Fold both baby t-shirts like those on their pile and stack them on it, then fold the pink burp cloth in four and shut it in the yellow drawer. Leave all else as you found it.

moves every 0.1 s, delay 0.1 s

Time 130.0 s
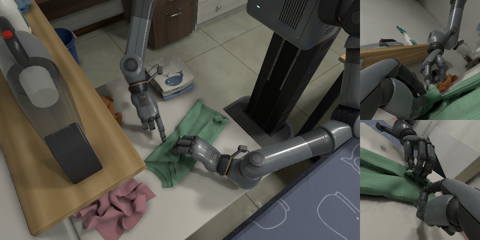C555 R479687366506599484534483408000t535578594i530610621m506540565r487537559e486600468 L503682344426559534554581476000t517458621i524443624m506444623r487447621e630656352

R500510500
R500508500
R500506500
R500505500
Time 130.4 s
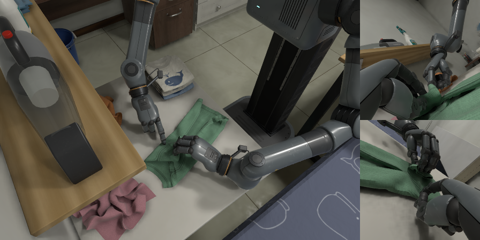C555 R479691366506599484534483408000t535578594i530610621m506540565r487537559e487604468 L503682344426559534553581476000t517458621i524443624m506444623r487447621e630656352

hold
R500501501
hold
hold
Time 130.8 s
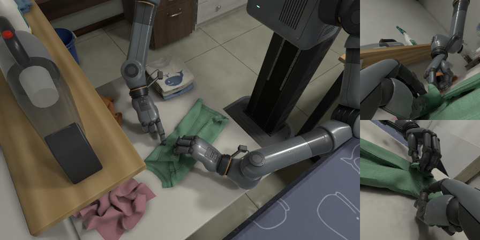C555 R479692366506598484534483408000t535578594i530611621m506540565r487537559e487605468 L503682344426559534553581476000t517458621i524443624m506444623r487447621e630656352

Ri500499500
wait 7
Ri500498500
hold
Ri500499501
hold
hold
hold
hold
hold
Ri500499500
hold
hold
hold
hold
